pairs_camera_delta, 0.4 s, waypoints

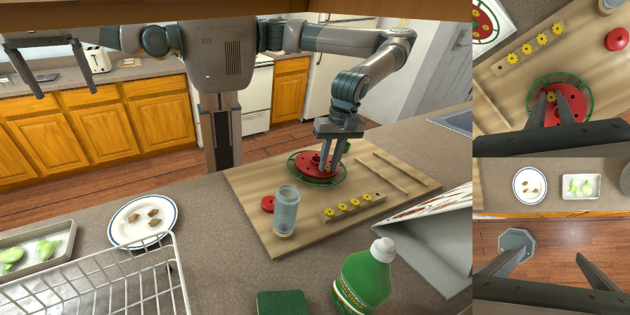R -481 -187 624, 3 80 59, -98 16 -16, 128. L 294 29 711, 3 81 59, -100 2 3, 24. Base. Camera 519, -3 -81 -59

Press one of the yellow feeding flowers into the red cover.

R: position x=+0 y=+0 z=+0 rotation rx=-0.1 ry=+0.0 rz=+0.0 | L: position x=+0 y=+10 z=+9 rotation rx=+0.3 ry=+0.0 rz=-0.6 grip=-24 | base forward=+0 left=+0 turn_left=+0.0
